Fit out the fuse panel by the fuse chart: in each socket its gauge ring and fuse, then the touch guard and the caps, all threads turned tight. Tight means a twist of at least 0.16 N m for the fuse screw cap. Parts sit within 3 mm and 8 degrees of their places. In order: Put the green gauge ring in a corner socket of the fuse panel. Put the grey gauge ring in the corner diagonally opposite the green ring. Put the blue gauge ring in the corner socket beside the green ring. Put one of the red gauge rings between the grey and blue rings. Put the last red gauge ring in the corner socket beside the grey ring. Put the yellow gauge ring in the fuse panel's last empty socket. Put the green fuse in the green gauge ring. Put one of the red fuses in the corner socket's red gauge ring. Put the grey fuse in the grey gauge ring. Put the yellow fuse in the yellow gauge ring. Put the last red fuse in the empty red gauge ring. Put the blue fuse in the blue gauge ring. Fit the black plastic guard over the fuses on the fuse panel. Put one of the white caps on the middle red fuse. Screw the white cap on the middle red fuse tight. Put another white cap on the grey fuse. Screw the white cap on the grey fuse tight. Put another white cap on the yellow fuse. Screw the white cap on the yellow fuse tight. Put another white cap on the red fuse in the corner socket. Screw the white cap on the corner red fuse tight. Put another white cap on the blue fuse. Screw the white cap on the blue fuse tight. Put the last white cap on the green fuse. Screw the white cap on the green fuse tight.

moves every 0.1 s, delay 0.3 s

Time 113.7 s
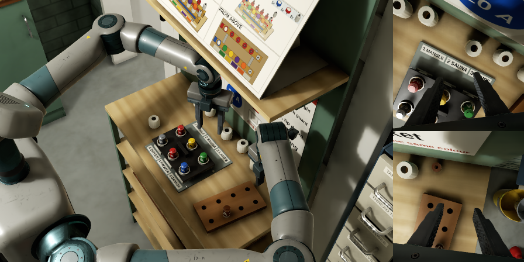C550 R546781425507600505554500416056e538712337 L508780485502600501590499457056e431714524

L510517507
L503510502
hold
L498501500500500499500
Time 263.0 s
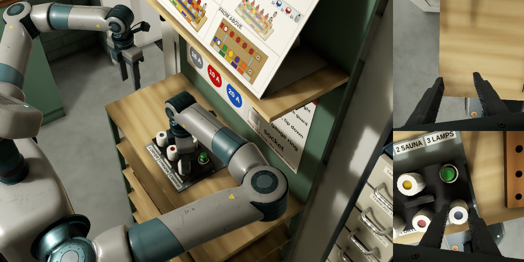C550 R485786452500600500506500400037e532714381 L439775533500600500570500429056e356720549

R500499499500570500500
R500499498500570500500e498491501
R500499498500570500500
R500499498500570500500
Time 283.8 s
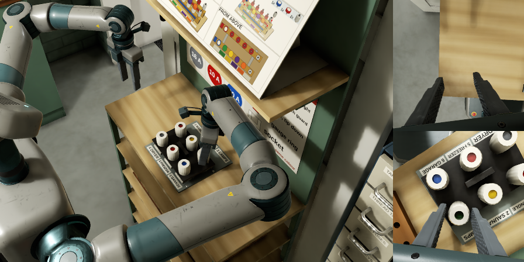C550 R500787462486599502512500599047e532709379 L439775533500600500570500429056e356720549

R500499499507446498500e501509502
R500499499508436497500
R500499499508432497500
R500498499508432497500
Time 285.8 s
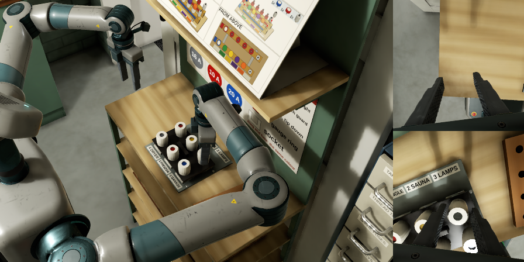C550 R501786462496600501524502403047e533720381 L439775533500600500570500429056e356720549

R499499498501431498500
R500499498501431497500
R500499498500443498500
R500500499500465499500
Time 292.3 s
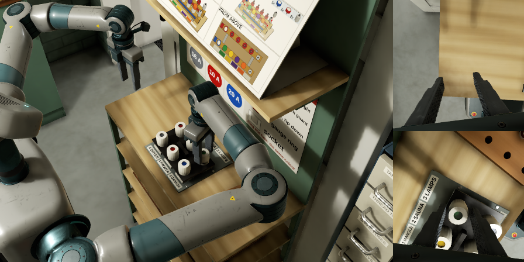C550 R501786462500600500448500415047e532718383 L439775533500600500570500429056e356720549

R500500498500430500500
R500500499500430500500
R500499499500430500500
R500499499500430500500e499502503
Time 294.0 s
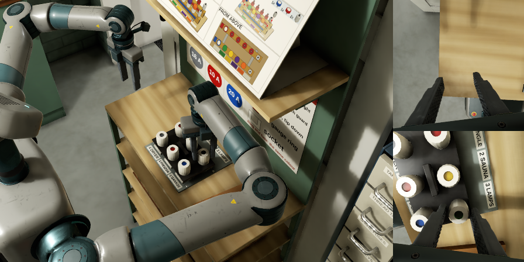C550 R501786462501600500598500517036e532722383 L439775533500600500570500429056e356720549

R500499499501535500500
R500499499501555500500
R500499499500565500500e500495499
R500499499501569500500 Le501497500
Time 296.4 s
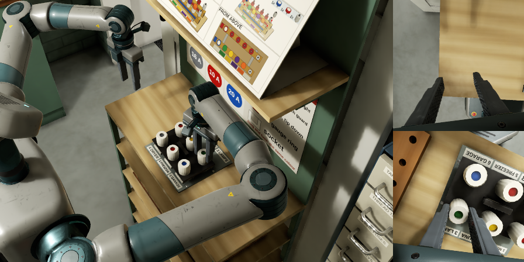C550 R501786462500600500434500575036e532714382 L439775533500600500570500429056e356720549

R499500498500536500500
hold
hold
hold
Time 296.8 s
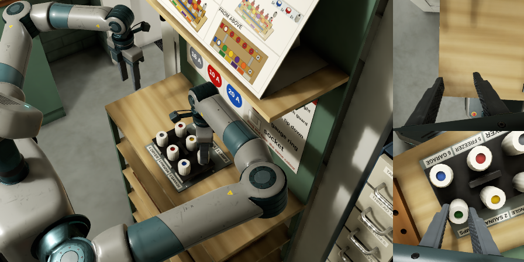C550 R501787462500600500504500600036e531712382 L439775533500600500570500429056e356720549

hold
R499499498500500500511
hold
hold
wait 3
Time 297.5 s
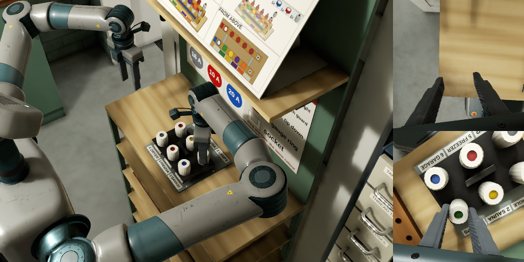C550 R501787462500600500513500599036e531711382 L439775533500600500570500429056e356720549

R500499499500495500500
R500499499500476500500
R500499499500454500500e500502501
R500499499500439500500
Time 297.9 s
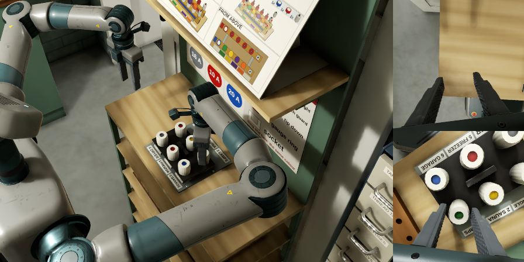C550 R501786462500600500511500599047e531712382 L439775533500600500570500429056e356720549

R500498498500432500500
R499498498500431500500
R499498498500430500500
R500499499500430500500
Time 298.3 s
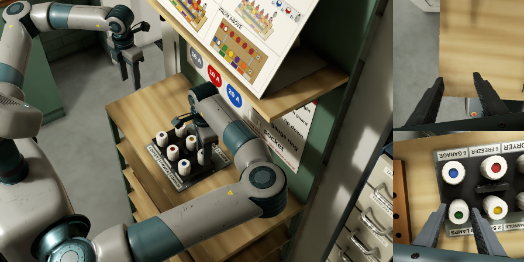C550 R501786462500600500461500592047e531712382 L439775533500600500570500429056e356719549

R500498499500430500500
R500499499500430500500
R500499499500430500500
R500499499500430500500e500504501
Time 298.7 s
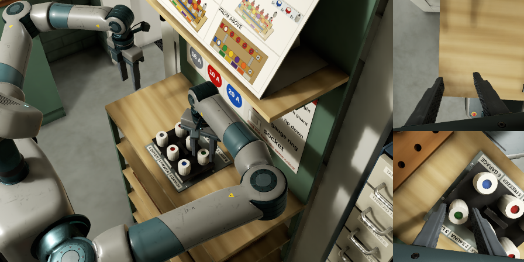C550 R501786462500600500406500533047e532715383 L439775533500600500570500429056e356719549

R500499499500430500500
R499499498500430500500
R499499498500430500500
R499499498500430500500
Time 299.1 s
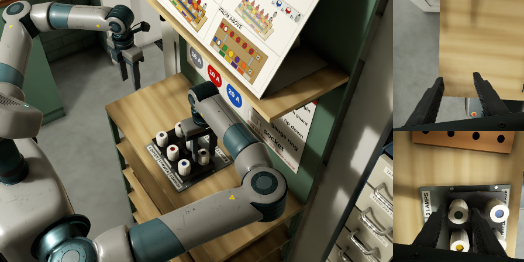C550 R501786462500600500412500452047e532717383 L439775533500600500570500429056e356720549

R500499499500430500500
R500500499500430500500
R500500499500430500500e500504501
R500499499500430500500
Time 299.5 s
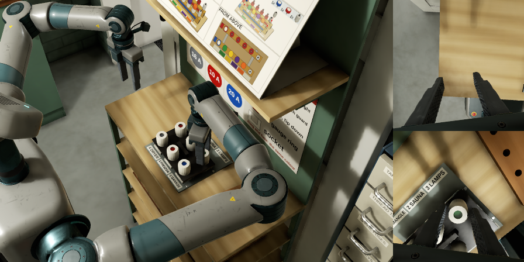C550 R500786462500600500476500403047e532719383 L439775533500600500570500429056e356720549

R500499499500429500500
R500499499500429500500
R500499498500433500500
R499499498500453500500
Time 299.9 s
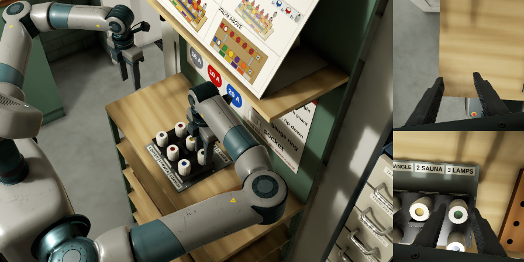C550 R501786462500600500564500424047e532720383 L439775533500600500570500429056e356720549

hold
hold
hold
R500499499
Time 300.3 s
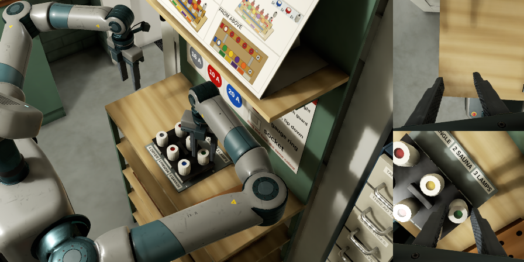C550 R501786462500600500596500473047e532722383 L439775533500600500570500429056e356720549

hold
R500499499500500500460
R500499499500500500460
R500499499500500500463
hold
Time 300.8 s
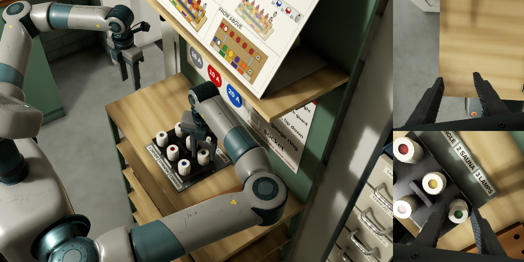C550 R501786462500600500597500476047e532722383 L439775533500600500570500429056e356720549

R500499498500512500500
R500499498500534500500
R500499498500555500500e500494499
R500500498500566500500
R500500498500569500500
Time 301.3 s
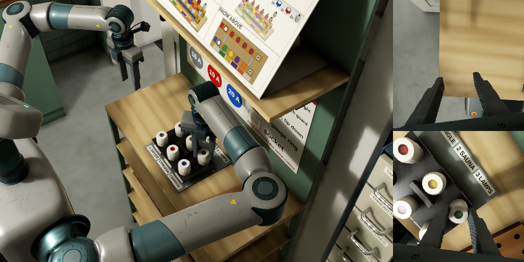C550 R501786462500600500595500469036e532722383 L439775533500600500570500429056e356720549

R500500498500570500500
R500500498500570500500
R500500498500570500500
R500500498500570500500
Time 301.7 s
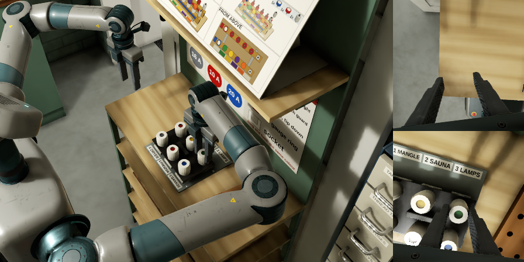C550 R500786462500600500556500417036e532720383 L439775533500600500570500429056e356720549

R500500498500570500500
R500500498500570500500e499494501
R500500498500570500500
R500500498500571500500
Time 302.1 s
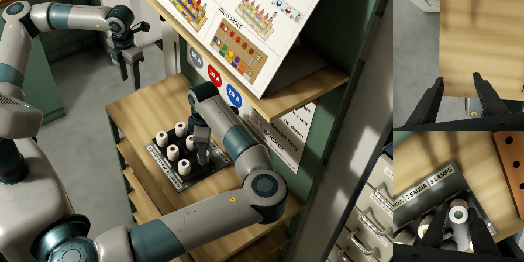C550 R500786462500600500477500403036e532719383 L439775533500600500570500429056e356720549

R500500498500571500500
R500500498500570500500
R500500498500570500500
R500500498500570500500
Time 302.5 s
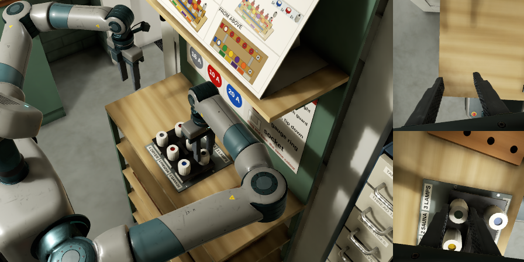C550 R501786462500600500408500461036e532717383 L439775533500600500570500429056e356720549

R500500498500570500500e499492500
R500500498500570500500
R499500498500570500500
R499500498500571500500
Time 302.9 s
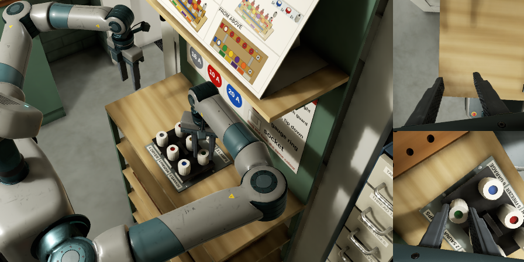C550 R501786462500600500406500533036e532716383 L439775533500600500570500429056e356720549

R499500498500571500500
R500500498500559500500
R500499498500537500500
R501499498
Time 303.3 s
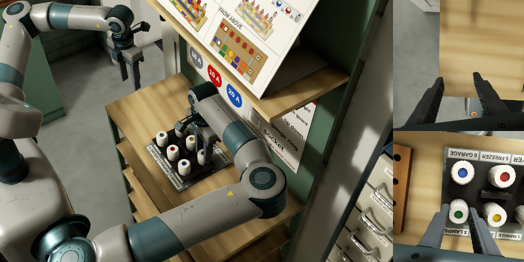C550 R500786462500600500470500595038e531712383 L439775533500600500570500429056e356720549

hold
hold
hold
R500499498500501500519
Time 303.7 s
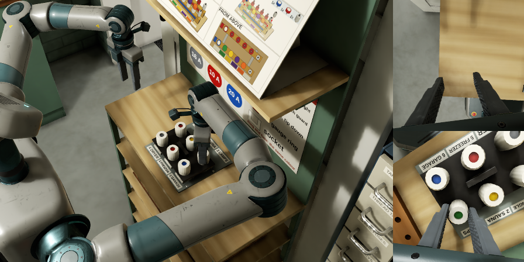C550 R500787462500600500510500599037e531712383 L439775533500600500570500429056e356720549

hold
hold
hold
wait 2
R500498499
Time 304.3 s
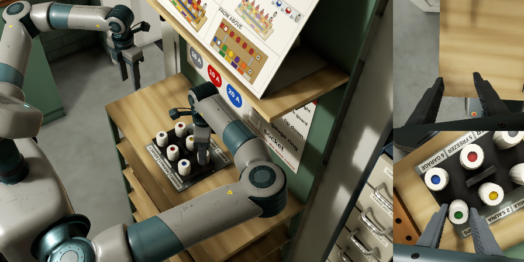C550 R501787462500600500512500599056e531712382 L439775533500600500570500429056e356720549

R500491499
R500482498
R500471496
R500463490
R500463479
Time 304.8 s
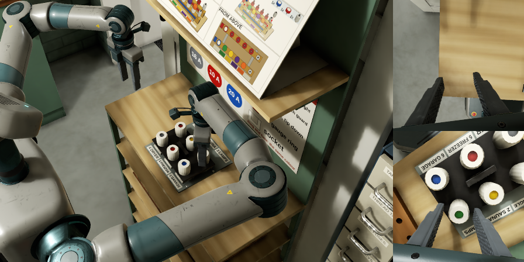C550 R501785462500600500512500599056e531710382 L439775533500600500570500429056e356720549

R501468467
R501479453
R502488443e510492452
R502495438e510495446
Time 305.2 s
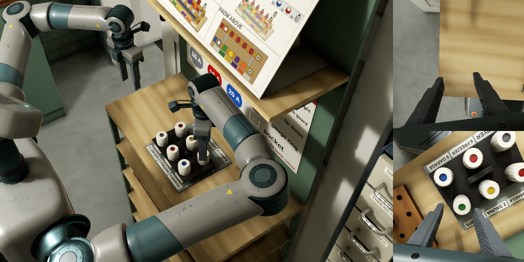C550 R501774458500600500512500599056e532704377 L439775533500600500570500429056e356720549

R502498437
R502499439
R501500444
R501500456
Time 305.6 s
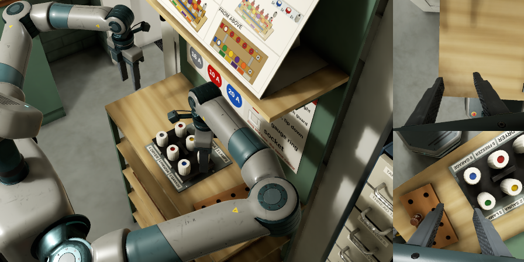C550 R502770439501600501512499599056e535701358 L439775533500600500570500429056e356719549

R501500470
R500500484
hold
R500499497
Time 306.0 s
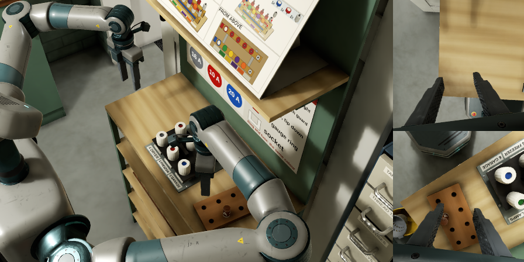C550 R502770422500600501512499599056e536702343 L439775533500600500570500429056e356720549

hold
hold
hold
hold
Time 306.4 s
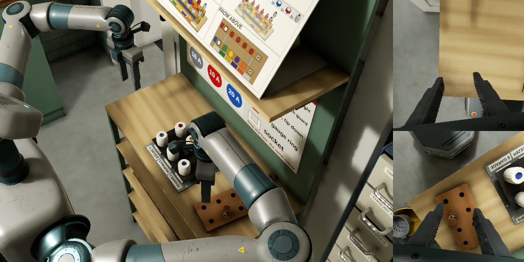C550 R502770419500600500512500599056e536703341 L439775533500600500570500429056e356720549

hold
hold
hold
hold
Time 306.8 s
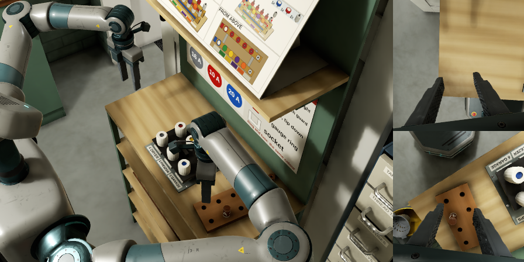C550 R502770419500600500512500599056e536703341 L439775533500600500570500429056e356719549

hold
hold
hold
hold
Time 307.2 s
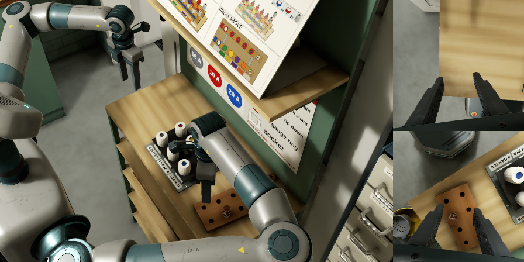C550 R502770419500600500512500599056e536703341 L439775533500600500570500429056e356719549

done
